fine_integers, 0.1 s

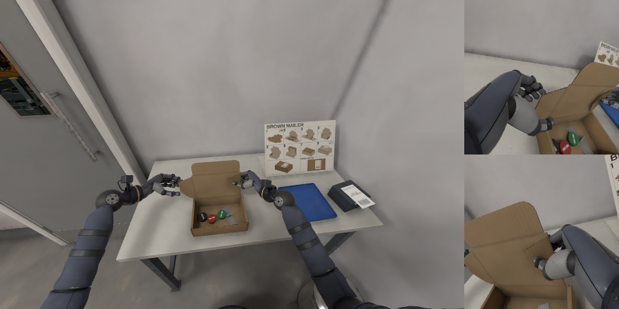R 568 -82 934, 27 84 -47, 96 -21 17, 0, tips 20 45 121, 20 61 126, 4 58 126, -13 56 122, -27 58 109. L 566 152 946, -2 -86 -50, -100 3 0, 45, tips 15 -16 124, 21 -76 126, 4 -77 125, -13 -77 122, -28 -79 109. Base. Camera 132 -13 1456, 76 -11 -64, -14 -99 0
56803,-8241,93404,-17278,-15450,-12021,0,1995,4458,12108,2031,6093,12556,439,5800,12604,-1305,5630,12190,-2729,5789,10854,56555,15164,94647,15625,-16008,8962,4514,1482,-1645,12429,2127,-7646,12554,368,-7671,12510,-1257,-7723,12172,-2765,-7936,10897,0,0,0

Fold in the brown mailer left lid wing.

56634,-7712,92068,-17372,-15417,-11708,47,1862,6574,11041,1987,4444,11929,394,4762,12115,-1168,5082,11967,-2723,5771,10849,56805,15252,94444,15626,-15993,8952,4493,1479,-1632,12412,2112,-7684,12585,368,-7614,12494,-1253,-7657,12192,-2775,-7906,10877,-1,-2,3
